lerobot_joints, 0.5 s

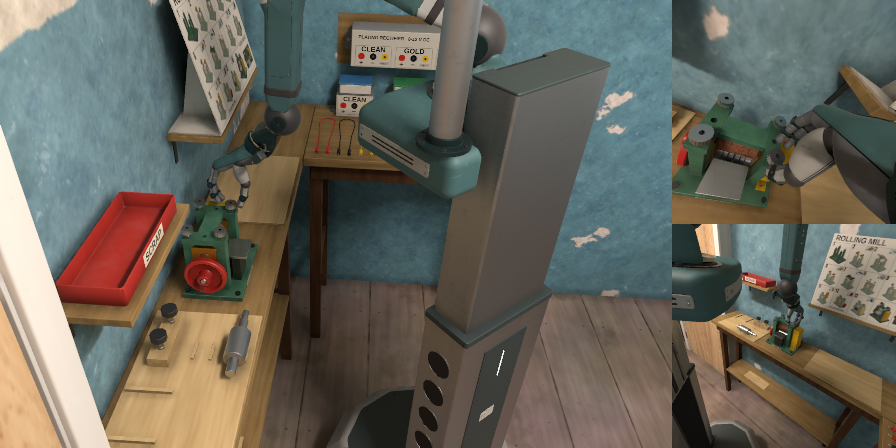R joints -44 55 123 -35 15, 383 345 178, -9 13 -99, 85 53 0, 36, tips 15 22 124, 24 73 125, 6 74 124. Torso joints 935. Base. Camera -622 808 890, 65 -49 -58, -59 -81 2
{"j1.pos": -44.0, "j2.pos": 54.8, "j3.pos": 122.7, "j4.pos": -35.3, "j5.pos": 15.1, "grip.pos": 38, "thumb_x.pos": 15.4, "thumb_y.pos": 22.1, "thumb_z.pos": 124.1, "index_x.pos": 23.6, "index_y.pos": 73.2, "index_z.pos": 125.1, "middle_x.pos": 6.4, "middle_y.pos": 73.7, "middle_z.pos": 124.4, "t1.pos": 935.5, "forward.pos": 0.0, "left.pos": 0.0, "turn_left.pos": 0.0}

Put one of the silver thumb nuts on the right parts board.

{"j1.pos": -44.0, "j2.pos": 55.7, "j3.pos": 122.3, "j4.pos": -35.8, "j5.pos": 15.1, "grip.pos": 37, "thumb_x.pos": 14.8, "thumb_y.pos": 21.6, "thumb_z.pos": 124.2, "index_x.pos": 23.6, "index_y.pos": 72.6, "index_z.pos": 125.8, "middle_x.pos": 6.4, "middle_y.pos": 72.9, "middle_z.pos": 125.2, "t1.pos": 935.5, "forward.pos": -0.1, "left.pos": 0.0, "turn_left.pos": 0.0}
